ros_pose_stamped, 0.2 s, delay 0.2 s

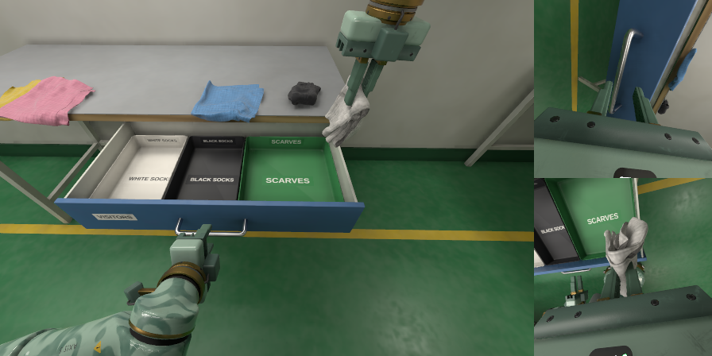R 624 -161 319, -1 8 -100, 3 -100 -8, 11. L 470 130 77, 84 0 -54, 54 0 84, 36. Base. Head 0 48. Camera 252 0 515, 67 0 -74, 0 -100 0
right_pose: {position: {x: 0.6244, y: -0.1606, z: 0.3187}, orientation: {x: -0.999, y: -0.014, z: 0.003, w: 0.038}}
right_gripper: {position: 0.0106}
left_pose: {position: {x: 0.4699, y: 0.1304, z: 0.0766}, orientation: {x: 0.620, y: 0.621, z: 0.337, w: 0.341}}
left_gripper: {position: 0.0358}
base: {forward: 0.0000, left: 0.0000, turn_left: 0.000}
head: {pan: 0.000, tilt: 0.839}

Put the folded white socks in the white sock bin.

right_pose: {position: {x: 0.6244, y: -0.1606, z: 0.3188}, orientation: {x: -0.999, y: -0.013, z: 0.003, w: 0.037}}
right_gripper: {position: 0.0057}
left_pose: {position: {x: 0.4807, y: 0.1276, z: 0.1017}, orientation: {x: 0.651, y: 0.658, z: 0.266, w: 0.268}}
base: {forward: -0.0001, left: 0.0000, turn_left: 0.000}
